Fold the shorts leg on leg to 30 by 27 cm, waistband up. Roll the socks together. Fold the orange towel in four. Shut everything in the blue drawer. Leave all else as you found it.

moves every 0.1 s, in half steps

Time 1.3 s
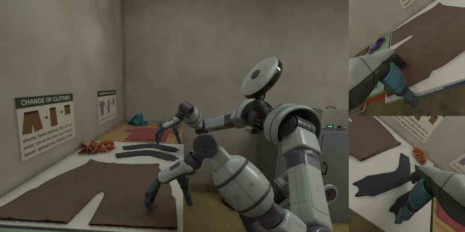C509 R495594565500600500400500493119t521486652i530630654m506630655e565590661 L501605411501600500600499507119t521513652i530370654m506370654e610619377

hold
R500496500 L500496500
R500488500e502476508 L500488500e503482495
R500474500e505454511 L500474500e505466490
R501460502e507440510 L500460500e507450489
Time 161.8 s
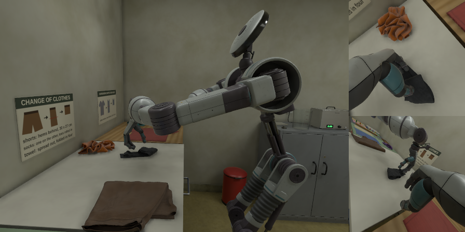C509 R492586605475594477429466438046t522525653i530591654m506591654e614499685 L448594550547588501588453501061t521482653i530402654m506401654e493533445

L511484501501504516500t500511500i500489500m500489500
L513488500499504517500t500511500i500489500m500489500
L515492500499504517500t500512500i500489500m500489500
L516496499501504518500t500512500i500489500m500489500
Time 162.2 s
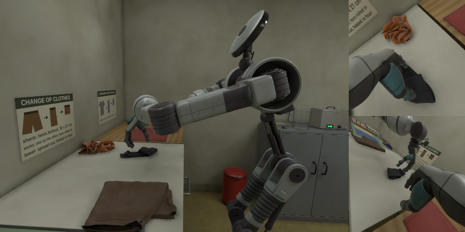C509 R492586605475594477429466438046t522525653i530591654m506591654e614499685 L450592550538593499593462499085t521494654i530389655m506389654e493532441

L517498501502504520500
L518500499502504520500e502496479
L520502498502502520500t500501500
L520502498502502520500
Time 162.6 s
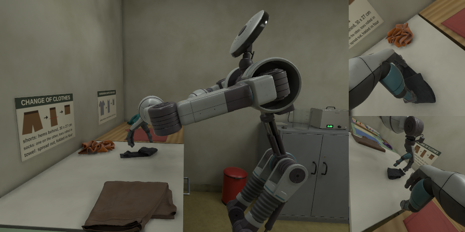C509 R492586605475594477429466438046t522525653i530591654m506591654e614499685 L453592550522598500597478497101t521503653i530382655m506382654e494532437

L523504499500504521500
L522506498500504521500
L522506498499504519500
L522508498501504518500
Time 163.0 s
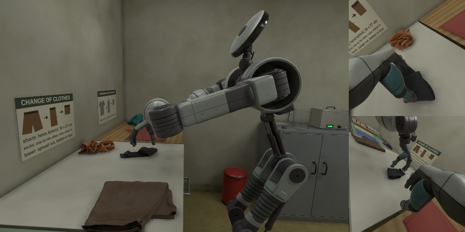C509 R492586605475594477429466438046t522525653i530591654m506591654e614499685 L457593550508600499599492494101t521503653i530382655m506382654e495533433

L521510500501504518500
L523518499501504518500e505510490
L522528498501504516500e506512492
L518536497502502512500e508518493
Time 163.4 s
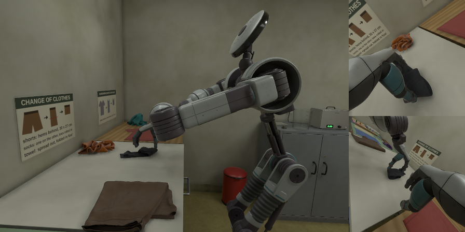C509 R492586605475594477429466438046t522525653i530591654m506591654e614499685 L461597549495600500599505491101t521503653i530382655m506382654e496535431

L512544498500502508500
L506542498
L502538499
L498520501
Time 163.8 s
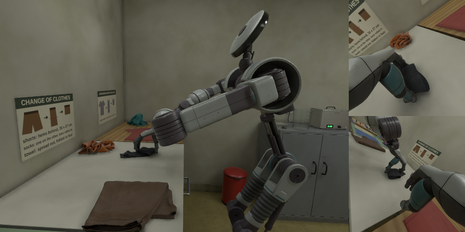C509 R492586605475594477429466438046t522525653i530591654m506591654e614499685 L461605549493600500599507490101t521503653i530382655m506382654e498540431

hold
hold
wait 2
L502502499t500498500i500504500m500504500
L506502500501500502500t500494500i500507500m500507500
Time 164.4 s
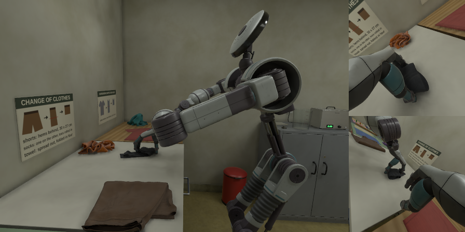C509 R492586605475594477429466438046t522525653i530591654m506591654e614499685 L462605549493600501599507490100t521502653i530383655m506382654e498541431

L508500500t500491500i500510500m500510500
Lt500489500i500510500m500511500
L504498499t500490500i500511500m500511500
L506500498t500490500i500511500m500511500
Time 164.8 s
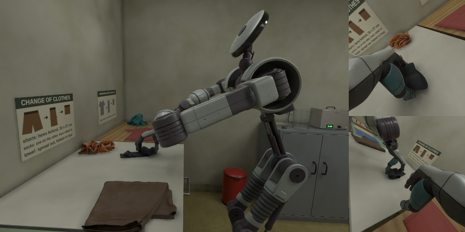C509 R492586605475594477429466438046t522525653i530591654m506591654e614499685 L463605549492600501599508490075t521491654i530395655m506395654e499541431

L506502500t500491500i500511500m500511500
L506502500501500502500t500491500i500511500m500512500
L506500500t500491500i500511500m500512500
L506500498t500491500i500505500m500505500e498494499
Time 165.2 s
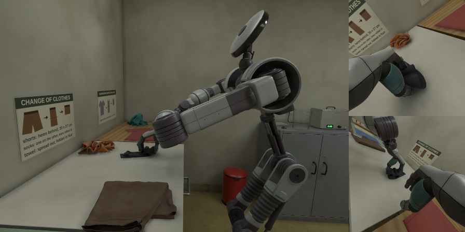C509 R492586605475594477429466438046t522525653i530591654m506591654e614499685 L464606549491600501599509490051t521480654i530409655m506410654e499542430

L506500498t500490500i500505500m500504500
L506500500t500495499i500505499m500503499
L508500500t501482496i500515497m500509498
L506500500t503470491i500523494m500514497
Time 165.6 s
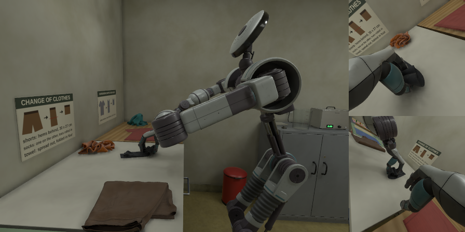C509 R492586605475594477429466438046t522525653i530591654m506591654e614499685 L465606549491600501599509490033t522470653i530417654m506415654e499541430

L506500498501500502500t503471491i500521494m500513497
L506500500t502484495i500512497
L506500500t500493499i499508499m500504500
L506500500t500499501i499505500m500502501
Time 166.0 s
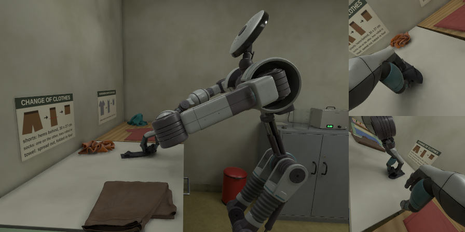C509 R492586605475594477429466438046t522525653i530591654m506591654e614499685 L467606549490600501599510490012t523457650i530426653m506424652e499541430

L506500498t500501501i500504500
L506500498t500500501m500503501
L506500500t499500500i500503500
L506500500501500502500t499500500i500502500
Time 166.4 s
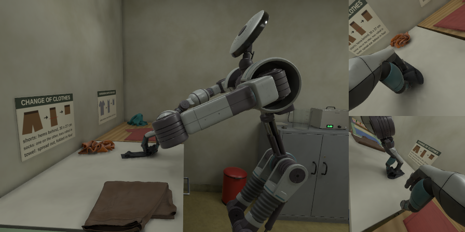C509 R492586605475594477429466438046t522525653i530591654m506591654e614499685 L468605549490600501599510490016t522462652i530426654m506425654e499542430

L506500500
L506502500t500499500i500501500
Lt500500501
hold
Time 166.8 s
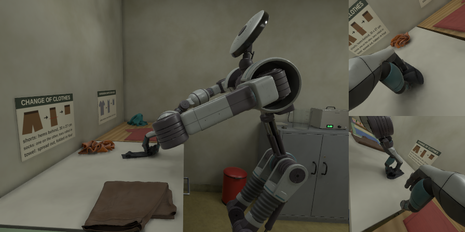C509 R492586605475594477429466438046t522525653i530591654m506591654e614499685 L469606549489599502599511490018t522464653i530426654m506426655e499542430

hold
Lm500502500
hold
L500500500t500490498i500507499m500504499
L500498500t502478494i500514496m501508497
L500498500498500501500t503466488i499522492m501512495
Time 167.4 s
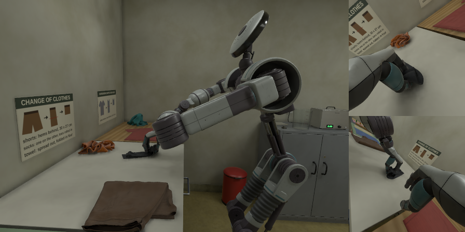C509 R492586605475594477429466438046t522525653i530591654m506591654e614499685 L469605549489599502599511490013t522461653i530429655m506428655e499542430

Lt504465486i499523490m501513494
Li499523490
Lm501512495
Li498524490
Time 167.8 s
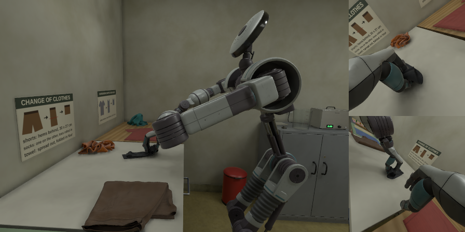C509 R492586605475594477429466438046t522525653i530591654m506591654e614499685 L469605549489599501599511490009t523458652i531429654m506430654e499542430

Lt503467487m500513495
Lt503466486m500513494
Li505525490
Lm501513494
hold
Lt505465486
hold
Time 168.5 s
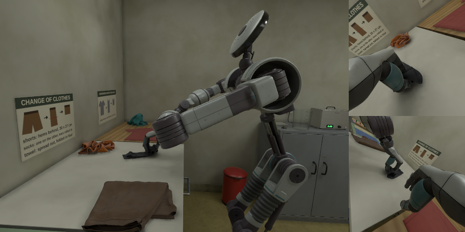C509 R492586605475594477429466438046t522525653i530591654m506591654e614499685 L469605549489599501599511490008t521459653i524430654m505432654e499542430

L500500500499500498500i504525489
L498496501500498492500
L496492499499496484500i501526489
L492490500499496477500t502464485i493523490m501514494e493484506
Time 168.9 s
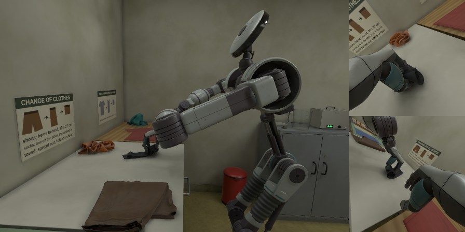C509 R492586605475594477429466438046t522525653i530591654m506591654e614499685 L469604549497600500600503492008t522459653i532431655m505431655e499542430

L490490501498496473500
L487486500498494471500i501525489
L487490500497494470500t505463485
L483488499499492467500i504525489
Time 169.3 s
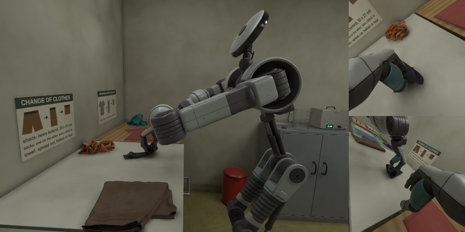C509 R492586605475594477429466438046t522525653i530591654m506591654e614499685 L467602549514599499599486495008t521460653i527431655m505433655e498539432

L481488499500490466500m502513494
L479488498500488465500i501525489
L477490499500488465500e493492519
L474494497500488465500t504461484e492492521
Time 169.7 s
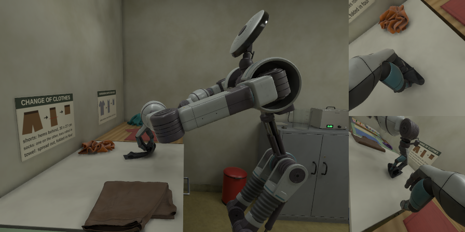C509 R492586605475594477429466438046t522525653i530591654m506591654e614499685 L464600548540592502591460503008t521461653i528433654m506433654e496538436

L472496496502488464500
L474500495502490464500
L474500495504488465500i501524489
L477506494505488469500m501513494
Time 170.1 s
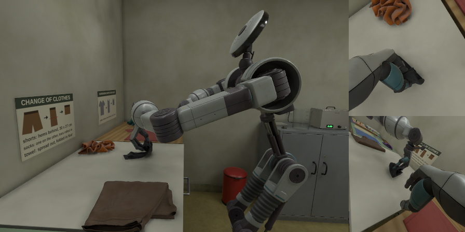C509 R492586605475594477429466438046t522525653i530591654m506591654e614499685 L460599548561579508578438509008t521461654i528433654m506434654e496539440

L477510494504488472500
L477510494502490472500
L479510494503490474500
L481510493503490476500
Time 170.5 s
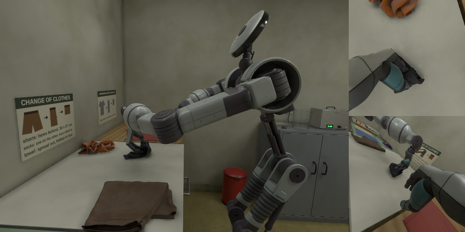C509 R492586605475594477429466438046t522525653i530591654m506591654e614499685 L456600547574566514564425512008t521462654i528434654m507434654e496541445

L484510494503492480500
hold
L496502499501498496500
hold
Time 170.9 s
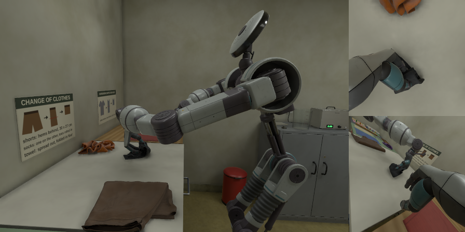C509 R492586605475594477429466438046t522525653i530591654m506591654e614499685 L454601547578560517558420513008t521462654i528434654m507434654e496542448

hold
hold
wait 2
L500498500499500502500t505461485i501522490m499511494
L500498500500498506500t503477493i501508496m499500498
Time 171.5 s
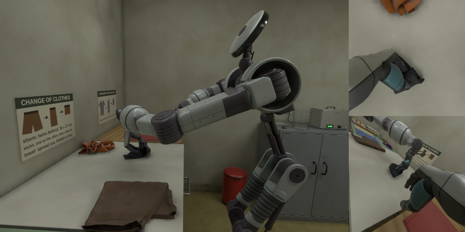C509 R492586605475594477429466438046t522525653i530591654m506591654e614499685 L454601547577561517559421514008t520462654i526433654m506434654e496542448

L499496498498498509500t501501498i503486500m499482500
L499496498498498509500t501515499i503481500m500476500
L498494499498498509500t501519500i502476500m501480500e497488488
L496496499498498509500t500518501i501480500m501482500
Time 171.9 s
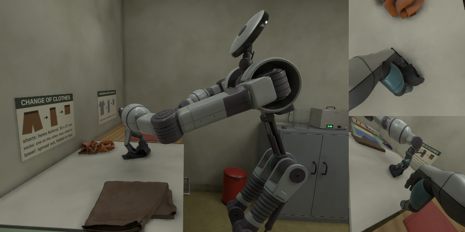C509 R492586605475594477429466438046t522525653i530591654m506591654e614499685 L454600546574565518564424515038t521472653i529415654m506414654e496541445

L495496497497496511500t500506500i501491500m501485500
L498496499497498511500i500499500m500488500
L496496499498498513500t500498500
L494498500498500513500
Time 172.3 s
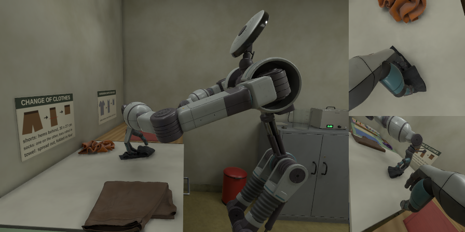C509 R492586605475594477429466438046t522525653i530591654m506591654e614499685 L453599546566573517570431518055t522478653i530406654m506401653e496539443

L493496498496500514500m499498501
L496494499495500512500m499500501
L496494499498500513500m499502501
L496496499498500513500m500506500
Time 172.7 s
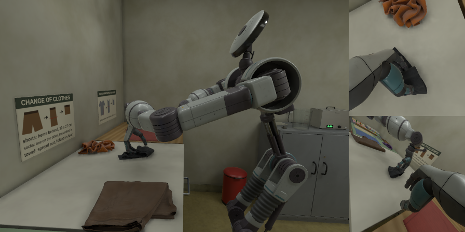C509 R492586605475594477429466438046t522525653i530591654m506591654e614499685 L451599546560578515576438519054t522478653i530406654m505400654e495538441

L495496497498500513500m500506500
L494496500497500511500
L494496500497500511500
L494496500497500511500
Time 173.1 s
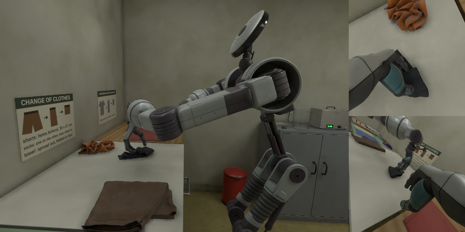C509 R492586605475594477429466438046t522525653i530591654m506591654e614499685 L450598545553584514581446521051t522478653i530406654m505406654e495537440

L495496497497500511500
L495498497497500509500
L495498497497500509500
L496498499498500507500
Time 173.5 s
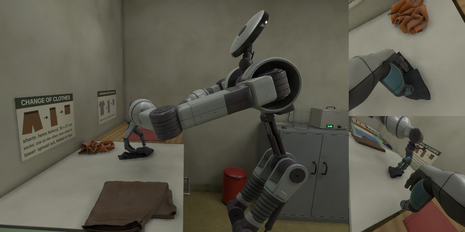C509 R492586605475594477429466438046t522525653i530591654m506591654e614499685 L448598545547588512585452522051t522478653i530406654m505406654e495536439

L498498499499500504500
hold
hold
hold
L502488499498500509500
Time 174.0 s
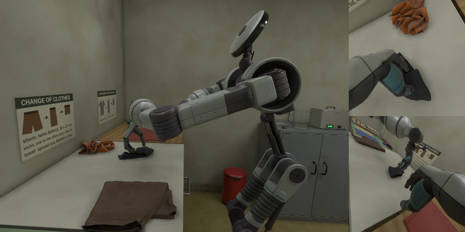C509 R492586605475594477429466438046t522525653i530591654m506591654e614499685 L448598545546588512585453522051t522478653i530406654m505406654e495536439

L504476499496500516500e495480489
L506468500494500523500e494474487
L510470499493500525500e495476491
L513474502493500527500e498482492
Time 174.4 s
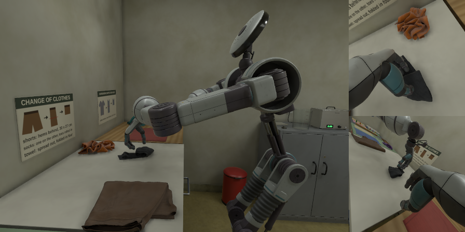C509 R492586605475594477429466438046t522525653i530591654m506591654e614499685 L449593544533594509591466523051t522478653i530406654m505406654e494532437

L518480503492500529500e496484495
L527486507493500531500
L538488509491500532500
L550490512491500532500
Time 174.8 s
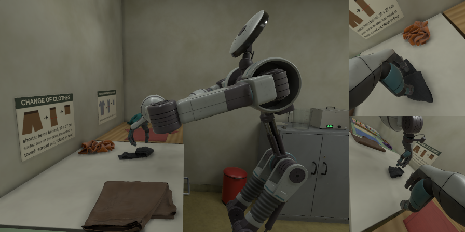C509 R492586605475594477429466438046t522525653i530591654m506591654e614499685 L453589545512599504596488525051t522478653i530406654m505406654e493529436

L559494516489500534500e494496523
L561496517489500534500e495496531
L561500517491500532500e494500537
L556504514491500532500e496506541
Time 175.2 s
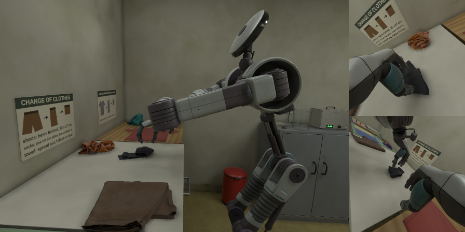C509 R492585605475594477429466438046t522525653i530591654m506591654e614499685 L463588548487599497596513525051t522478653i530406654m505406654e493529441

L555512515492500529500e495510545
L550512514492500528500e497510547
L548514513493500525500e500510548
L546516513492500523500e495494554
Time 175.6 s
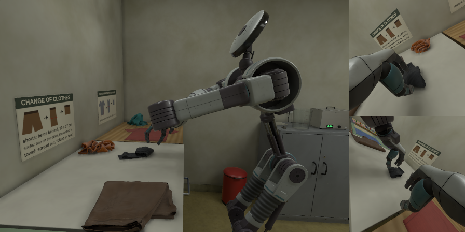C509 R492585605475594477429466438046t522525653i530591654m506591654e614499685 L473590550468594492591533523051t522478653i530406654m505406654e492531450

L539518511493500519500e481442568
L523512506495500512500e481434556
Le492458528
hold
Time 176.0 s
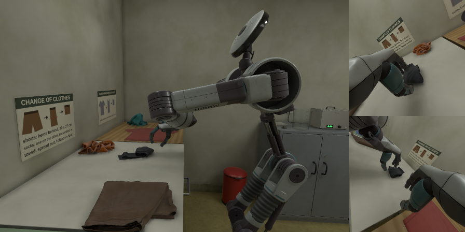C509 R492586605475594477429466438046t522525653i530591654m506591654e614499685 L478592552458590489588543522051t522478653i530406654m505406654e489522460

hold
L500500500
Lt505497501i500495501
Lt536479498i501476499m500484503
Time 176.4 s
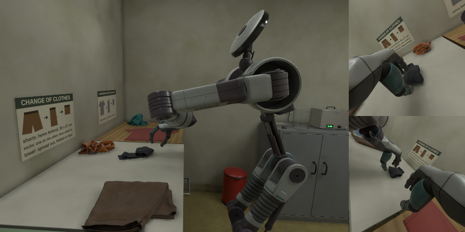C509 R492586605475594477429466438046t522525653i530591654m506591654e614499685 L478592552459591489588542522051t522477653i530405655m505406654e489522460

Lt561454483i504448490m500454501
Lt560430461i507429470m500427488
Lt526421446m501431476
Lt493436452i503473481m501452472
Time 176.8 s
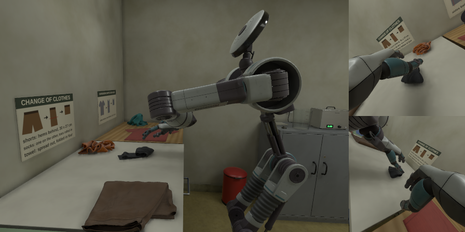C509 R492586605475594477429466438046t522525653i530591654m506591654e614499685 L478592552459591489588542522055t593410619i536335632m505335647e489522460

Lt482464473i501490491
Lt487486490i501494493m500489489
Lt492495498i501497495
L498504499i500497495
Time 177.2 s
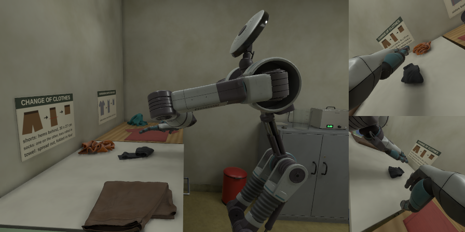C509 R492586605475594477429466438046t522525653i530591654m506591654e614499685 L478592552459591489588542522036t575374592i537324622m506312627e489522460

L496512499501498502500t497499501i500498498
L496520499t499499500
L496522501
L494522500499500502500
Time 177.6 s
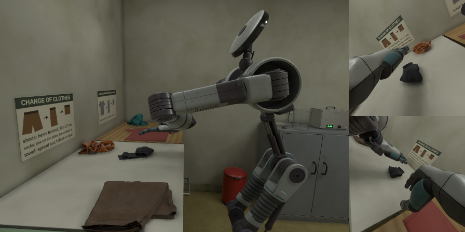C509 R492586605475594477429466438046t522525653i530591654m506591654e614499685 L477595552459590489587543523036t573372592i538322619m506311626e490524460

L494524500499498504500e500508508
L494528500t501500500
L494528500t500500499
L494528500499500502500t501500500
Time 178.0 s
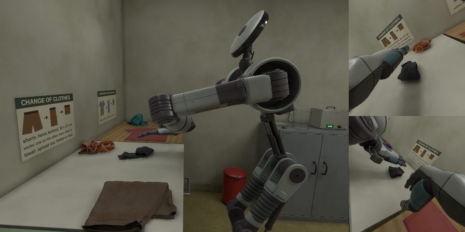C509 R492586605475594477429466438046t522525653i530591654m506591654e614499685 L475600552457589488586545524036t575373592i537322619m506311626e490527462

L493532498499498504500t497499500
L494534500t493497500i500499499e505516511
L494534500501498502500t496498500
L494532502499498504500
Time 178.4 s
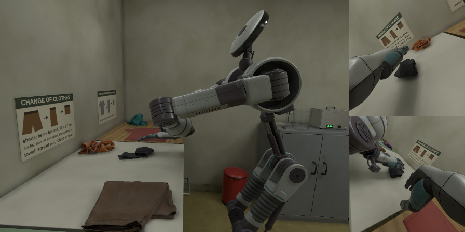C509 R492585605475594477429466438046t522525653i530591654m506591654e614499685 L474607551455588487585547525035t572371592i538322618m506311626e491530463

L496536499t501500500i500501501
L496538499t498500500i500501500
L496538499501500502500t498500500i500501500e506518507
L498540499t496499500e507518508
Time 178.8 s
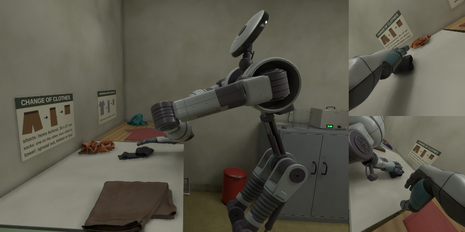C509 R492586605475594477429466438046t522525653i530591654m506591654e614499685 L473614551454588487584548525036t575373591i537323619m506311626e493535465

L498538499t492497500i500500501e506516507
L491532498t494497500i500501501
L482522495t498499500i500500501
L472512492t502501500
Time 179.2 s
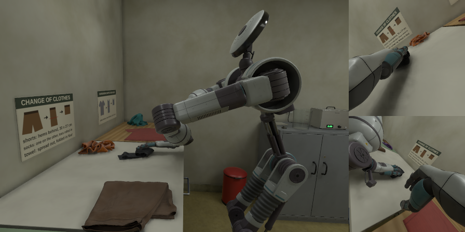C509 R492586605475594477429466438046t522525653i530591654m506591654e614499685 L472620551453587487584549525033t569371592i537323620m506311626e494537465

L466506489
L463502488t503501500i500499499e494488487
L463500488i500498498e495486489
L466500489t501500500e495488489
